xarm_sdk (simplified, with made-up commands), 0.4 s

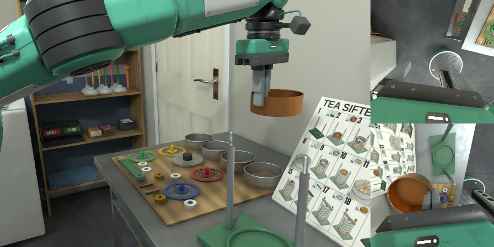R 618 -538 295, 1 0 -100, -99 -13 -1, 3. L 390 309 275, 0 0 -100, 0 -100 0, 110. Base. Camera 164 -1005 419, 49 83 -26, 86 -51 -2
right.set_servo_cartesian([618.3, -538.4, 295.0, -179.6, 0.1, -82.4])
right.set_gripper_position(20)
left.set_servo_cartesian([389.7, 308.6, 274.5, -180.0, 0.1, 0.1])
left.set_gripper_position(850)
base.move(0.0, 0.0, 0.0)

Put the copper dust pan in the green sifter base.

right.set_servo_cartesian([538.8, -601.2, 294.9, -179.6, 0.1, -82.4])
right.set_gripper_position(0)
left.set_servo_cartesian([389.2, 307.7, 274.9, -179.9, 0.0, 0.1])
base.move(0.0, -0.1, 0.0)
